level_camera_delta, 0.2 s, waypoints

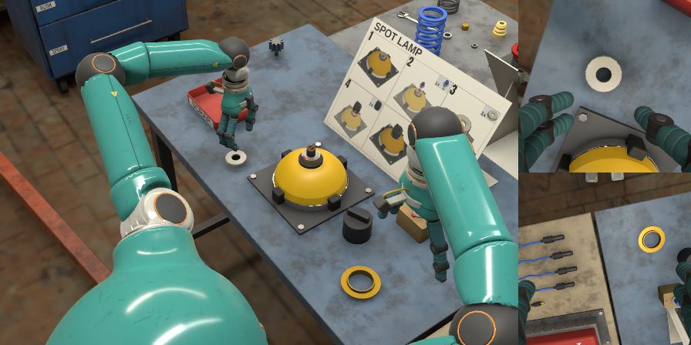R 223 873 705, 0 100 0, -43 0 90, 126, tips 0 -75 146, 12 74 147, -12 74 147. L -79 1095 1216, 2 100 0, 56 -1 83, 56, tips 0 37 145, 12 -36 147, -12 -37 147. Base. Camera 1193, -2 71 70, 100 3 0

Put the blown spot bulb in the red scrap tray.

R500500500 L541459479500535501499t500500500i500500500m500501500 B500500500
